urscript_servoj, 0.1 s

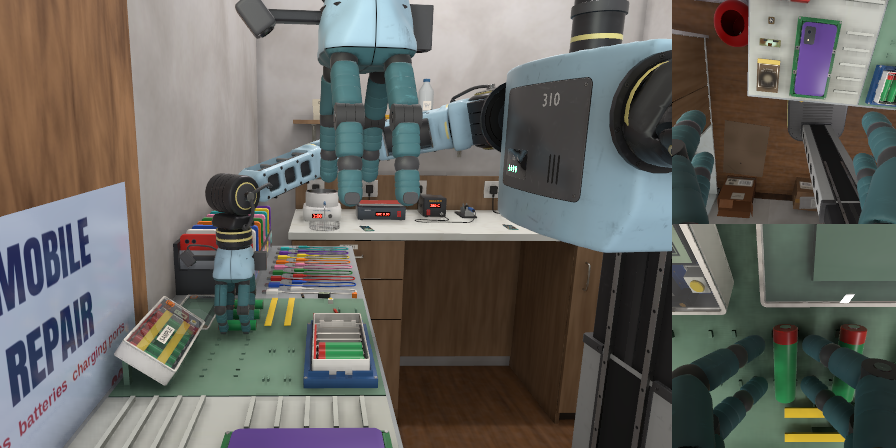R joints 77 35 -93 78 -98 77 -41, 538 -184 19, 0 0 -100, -8 -100 0, 27, tips 19 -21 131, 19 22 131, -19 21 131, -19 -21 131. L joints 119 62 -93 112 -68 106 -37, 402 250 314, 0 0 -100, 0 -100 0, 112, tips 19 66 131, 19 -66 131, -19 -66 131, -19 66 131. Torso joints 782. Base. Camera 467 617 351, -12 -97 -20, -99 12 1
servoj([1.3424, 0.6092, -1.6289, 1.3551, -1.7156, 1.3478, -0.7184]) # right
rq_move(194) # right
set_thumb([0.019, -0.021, 0.131]) # right
set_index([0.019, 0.022, 0.131]) # right
set_middle([-0.019, 0.021, 0.131]) # right
set_ring([-0.019, -0.021, 0.131]) # right
servoj([2.0855, 1.0851, -1.6189, 1.9628, -1.1858, 1.8498, -0.6447]) # left
rq_move(0) # left
set_thumb([0.019, 0.066, 0.131]) # left
set_index([0.019, -0.066, 0.131]) # left
set_middle([-0.019, -0.066, 0.131]) # left
set_ring([-0.019, 0.066, 0.131]) # left
set_torso([0.782])
set_base([0.000, 0.000, 0.0000])

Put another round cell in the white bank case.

servoj([1.3428, 0.6088, -1.6291, 1.3543, -1.7154, 1.3485, -0.7189]) # right
rq_move(214) # right
set_thumb([0.019, -0.016, 0.131]) # right
set_index([0.019, 0.017, 0.131]) # right
set_middle([-0.019, 0.016, 0.131]) # right
set_ring([-0.019, -0.016, 0.131]) # right
set_base([0.000, 0.000, -0.0001])
